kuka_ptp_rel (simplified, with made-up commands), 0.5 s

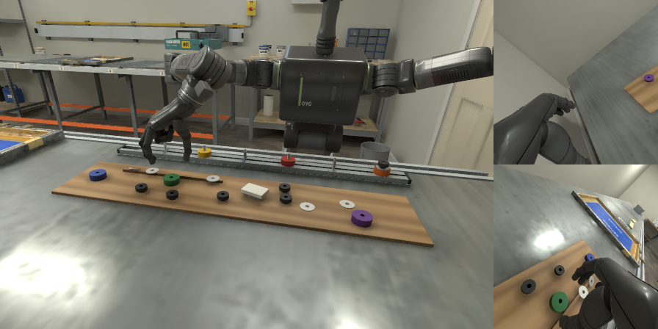R joints 112 44 -90 84 -121 107 -78, 625 -347 69, 0 0 -100, 35 -94 0, 62, tips 15 8 125, 23 85 126, 6 86 126, -10 40 66, -22 39 59. L joints 137 60 -70 85 86 -106 24, 504 383 333, 0 0 -100, -100 0 0, 96, tips 15 12 123, 21 -106 124, 4 -106 125, -13 -107 122, -28 -104 102. Torso joints 131. Base. Camera 1186 -51 337, -89 -17 -42, -20 98 2

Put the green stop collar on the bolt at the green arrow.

R: PTP_REL {A1 -0.52, A2 -0.27, A3 -0.21, A4 -0.43, A5 -0.10, A6 -0.30, A7 0.32}
R: GRIP(62.0)
